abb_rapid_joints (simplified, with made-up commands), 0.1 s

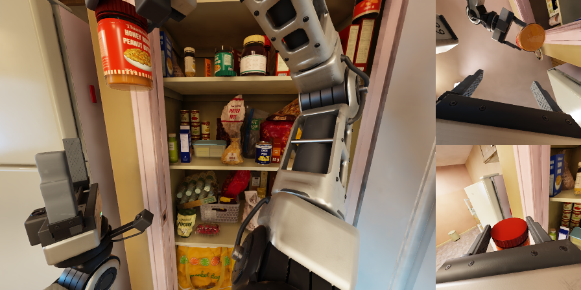R joints 22 134 46 111 -91 79 -119, 320 -296 1327, 94 -33 -7, -34 -94 0, 72. L joints 67 -22 -83 68 64 84 -144, 333 -193 1112, 0 0 100, 84 -54 0, 103. Torso joints 235. Camera 73 -88 1162, 34 -92 -21, -94 -35 0
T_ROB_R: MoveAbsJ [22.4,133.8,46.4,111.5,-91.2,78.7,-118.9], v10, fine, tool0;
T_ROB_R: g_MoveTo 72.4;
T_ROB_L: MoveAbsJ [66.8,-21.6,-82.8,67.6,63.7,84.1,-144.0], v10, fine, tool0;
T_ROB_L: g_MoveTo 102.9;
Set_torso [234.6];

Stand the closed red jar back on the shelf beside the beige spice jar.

T_ROB_R: MoveAbsJ [22.4,133.7,44.6,104.5,-94.3,82.1,-125.1], v400, fine, tool0;
T_ROB_R: g_MoveTo 63.0;
